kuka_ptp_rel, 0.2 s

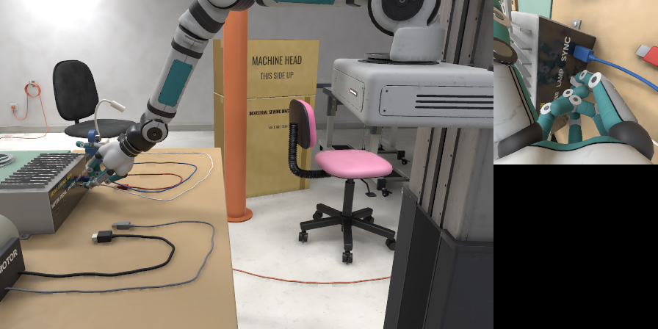R joints 22 77 74 -43 -25 -121, 798 -217 57, 77 0 -64, -53 55 -64, 87, tips 0 -121 126, 13 -5 149, -13 -17 93, -9 9 149, 12 4 124. Torso joints 863. Camera 310 774 452, 5 -95 -32, -100 -5 1

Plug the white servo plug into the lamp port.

PTP_REL {A1 -0.09, A2 0.12, A3 -0.31, A4 -0.14, A5 0.18, A6 0.24}
GRIP(72.2)
